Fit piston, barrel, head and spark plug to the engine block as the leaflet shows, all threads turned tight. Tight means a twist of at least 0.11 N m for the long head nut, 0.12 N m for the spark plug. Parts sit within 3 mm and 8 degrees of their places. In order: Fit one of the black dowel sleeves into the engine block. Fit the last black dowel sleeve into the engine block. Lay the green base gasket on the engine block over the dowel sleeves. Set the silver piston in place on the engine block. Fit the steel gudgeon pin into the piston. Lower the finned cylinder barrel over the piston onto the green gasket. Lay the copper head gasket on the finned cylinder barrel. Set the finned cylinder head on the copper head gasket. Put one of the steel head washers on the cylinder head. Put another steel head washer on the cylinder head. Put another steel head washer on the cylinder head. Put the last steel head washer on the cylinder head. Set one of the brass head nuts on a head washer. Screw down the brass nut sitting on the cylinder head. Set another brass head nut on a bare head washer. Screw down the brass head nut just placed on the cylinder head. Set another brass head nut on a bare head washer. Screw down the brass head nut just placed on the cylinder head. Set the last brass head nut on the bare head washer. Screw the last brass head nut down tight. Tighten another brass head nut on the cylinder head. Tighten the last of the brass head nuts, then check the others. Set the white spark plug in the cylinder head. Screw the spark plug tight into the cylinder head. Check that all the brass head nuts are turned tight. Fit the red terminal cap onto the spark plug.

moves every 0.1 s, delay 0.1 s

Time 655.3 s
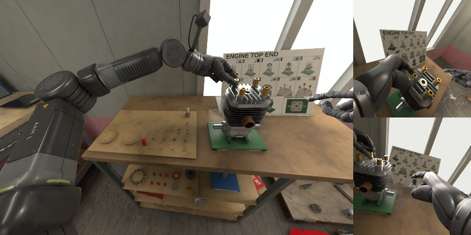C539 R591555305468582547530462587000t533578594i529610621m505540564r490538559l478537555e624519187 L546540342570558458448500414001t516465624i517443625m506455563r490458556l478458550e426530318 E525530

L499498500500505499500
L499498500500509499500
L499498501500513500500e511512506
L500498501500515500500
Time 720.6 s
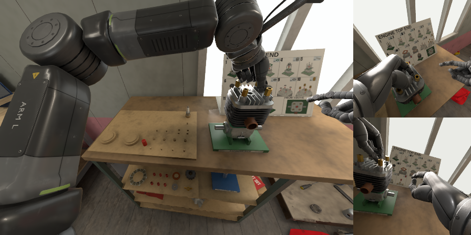C539 R592555306468583547530462587000t533578594i529610621m505540564r490538559l478537555e625519187 L561540326547586482464501407000t508453620i518453622m507455563r489457556l478458550e450506310 E525530

L502500495t507516505i498484504
L500500499t507520503i498480503
L498500502t507521502i499488500m500499502
Lt507519502
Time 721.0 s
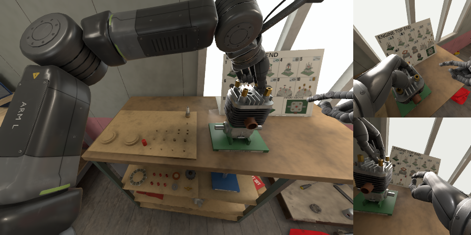C539 R591555306468582547530462587000t533578594i529610621m505540564r490538559l478537555e624519187 L561540326547586482463501407000t510460623i516438626m506457574r490460565l479461559e450506310 E525530

Lt504508500
Lt501500500
Lt499497500
hold
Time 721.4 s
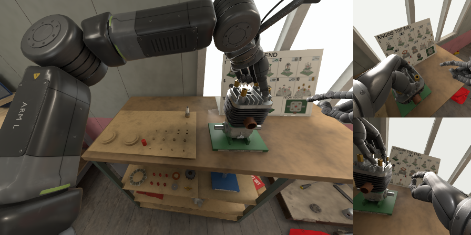C539 R591555306468582547530462587000t533578594i529610621m505540564r490538559l478537555e624519187 L561540327547586482463500407018t517478624i515432625m506456574r490460566l479461559e449506311 E525530

Lt499498500
Lt499499500
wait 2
L499488500500499500500t500497500i500501500e503493495
L499478502500498500500t501492499i501506499m500500498r500500499l500499499
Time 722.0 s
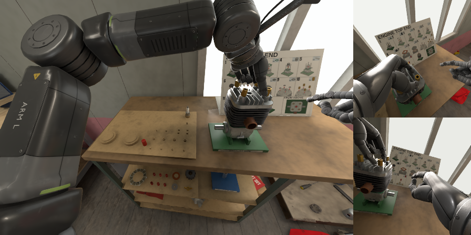C539 R591555306468582547530462587000t533578594i529610621m505540564r490538559l478537555e624519187 L561540327547586482463500407015t515474624i515432625m506456574r490460566l479461559e449506311 E525530

L500478506500492500500t500497500i500502500m500501500r499500500l500499500
L501487512500486500500t500502500i499499500m500500501r500500501
L502492517500481500500r500500501l500500501
L502494519500479500500
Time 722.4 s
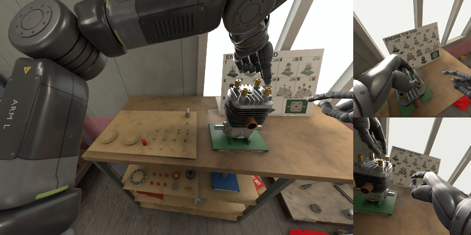C539 R591555306468582547530462587000t533578594i529610621m505540564r490538559l478537555e624519187 L561533331549587488476500403011t515471624i515434625m506457574r490460566l479460559e452502308 E525530

L502494518500479500500
L501496516501481500500e520491489
L500503511501487500500e514495493
L499510506500493500500e508499498
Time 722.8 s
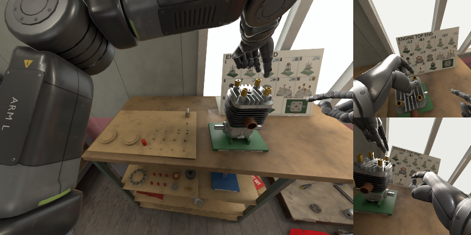C539 R591555306468582547530462587000t533578594i529610621m505540564r490538559l478537555e624519187 L563532339550587503505500400013t515473624i515433625m506456575r490460566l478461560e460498303 E525530

L499509503500497500500
hold
hold
hold
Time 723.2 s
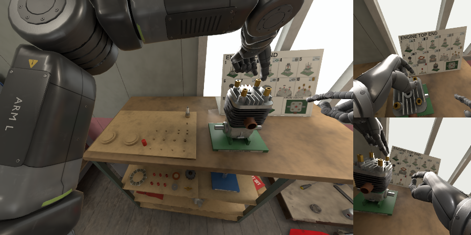C539 R591555306468582547530462587000t533578594i529610621m505540564r490538559l478537555e624519187 L563535340550587504507500400013t515473624i515433625m506456575r490460566l478461560e461498303 E525530

L500505498500499500500
L501511498500498500500
L501514498
L500512499
L499507499
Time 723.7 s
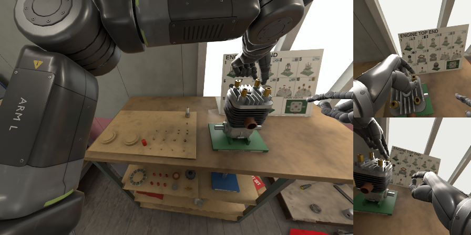C539 R591555306468582547530462587000t533578594i529610621m505540564r490538559l478537555e624519187 L564538339550587505509500400013t515473624i515433625m506456575r490460566l478461560e463499304 E525530

hold
hold
hold
L497498500t500497500i500502500
